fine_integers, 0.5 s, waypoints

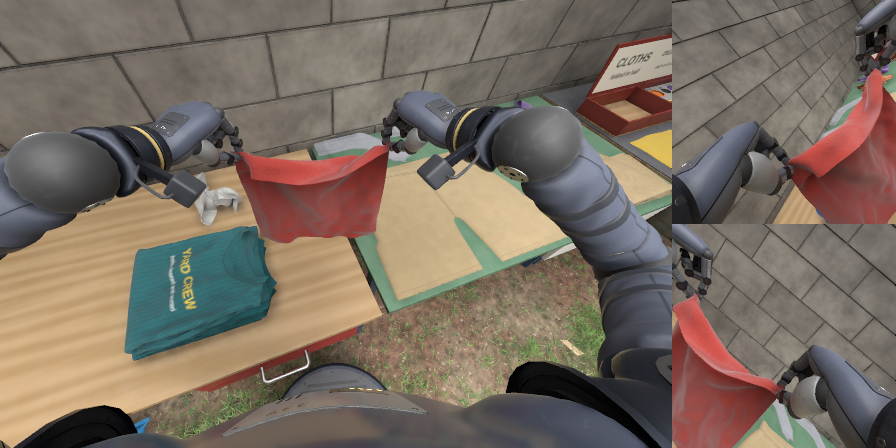R 482 -131 1212, 45 21 -87, 78 37 50, 0, tips 11 42 122, 17 54 125, 7 45 63, -10 43 56, -22 42 51. L 481 132 1212, 46 -21 -86, -78 37 -50, 0, tips 15 -40 123, 17 -52 124, 7 -45 63, -10 -43 56, -22 -42 51. Base. Head -5 55. Camera 122 -6 1496, 57 -5 -82, -9 -100 0
48215,-13143,121166,14942,23598,6324,0,1129,4190,12214,1685,5441,12466,652,4475,6270,-1040,4270,5590,-2186,4165,5129,48137,13178,121197,-14948,23538,-6309,0,1512,-3954,12313,1712,-5202,12418,687,-4458,6297,-1011,-4302,5595,-2191,-4170,5080,0,0,0,-875,9604

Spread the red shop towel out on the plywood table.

48211,-13146,121171,14945,23594,6325,0,1888,6840,10913,2208,2650,10954,648,4452,6339,-1064,4305,5569,-2128,4136,5160,48135,13182,121203,-14951,23535,-6313,0,1927,-6809,10916,2200,-2527,10903,685,-4462,6291,-1029,-4326,5590,-2152,-4169,5071,0,0,201,-852,9599
